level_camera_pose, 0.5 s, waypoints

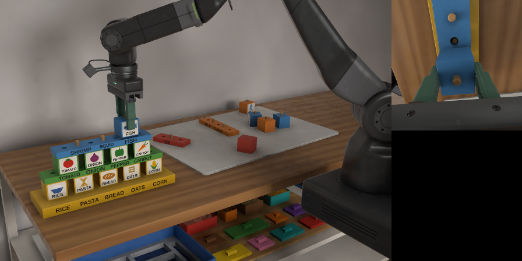R -177 361 1096, 0 100 0, -55 0 83, 43. Base. Camera 541, 0 33 94, 100 -1 0
R456590524500600500445500583043 B500500500

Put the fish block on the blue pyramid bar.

R456591524500600500445500583060
